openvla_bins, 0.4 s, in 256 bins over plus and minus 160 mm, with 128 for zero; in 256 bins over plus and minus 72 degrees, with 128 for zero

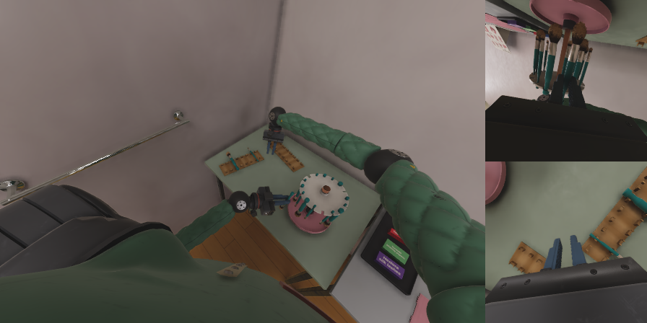R 161 -56 935, -9 88 47, -97 -18 14, 18. L 190 166 702, 98 1 21, -13 -77 63, 12. Base. Camera 1565, 0 -64 -77

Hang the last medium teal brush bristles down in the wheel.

76 116 175 153 98 93 42 168 172 82 131 121 100 21 128 128 128
